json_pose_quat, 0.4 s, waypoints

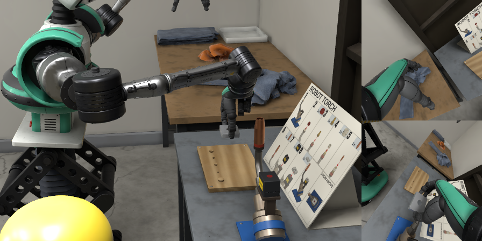R 460 -276 276, -1 0 -100, 5 100 0, 51, tips 15 13 124, 24 79 125, 6 79 125, -10 42 56, -22 42 51. L 433 401 463, 0 0 -100, -100 0 0, 96, tips 15 12 123, 21 -106 124, 4 -106 125, -13 -107 122, -28 -104 102. Base. Camera 242 -1446 777, 7 92 -38, 100 -9 -2
{"right": {"position": [0.460, -0.276, 0.276], "rotation": [0.005, -0.026, -1.000, -0.001], "gripper": 0.051, "thumb": [0.015, 0.013, 0.124], "index": [0.024, 0.079, 0.125], "middle": [0.006, 0.079, 0.125], "ring": [-0.010, 0.042, 0.056], "little": [-0.022, 0.042, 0.051]}, "left": {"position": [0.433, 0.401, 0.463], "rotation": [0.000, 0.707, -0.707, 0.002], "gripper": 0.096, "thumb": [0.015, 0.012, 0.123], "index": [0.021, -0.106, 0.124], "middle": [0.004, -0.106, 0.125], "ring": [-0.013, -0.107, 0.122], "little": [-0.028, -0.104, 0.102]}, "base": [0.000, 0.000, 0.000]}

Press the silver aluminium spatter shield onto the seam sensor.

{"right": {"position": [0.525, -0.377, 0.248], "rotation": [0.005, -0.004, -1.000, 0.002], "gripper": 0.036, "thumb": [0.016, 0.022, 0.123], "index": [0.024, 0.075, 0.125], "middle": [0.006, 0.074, 0.124], "little": [-0.021, 0.042, 0.051]}, "left": {"rotation": [0.001, 0.707, -0.707, 0.002]}}
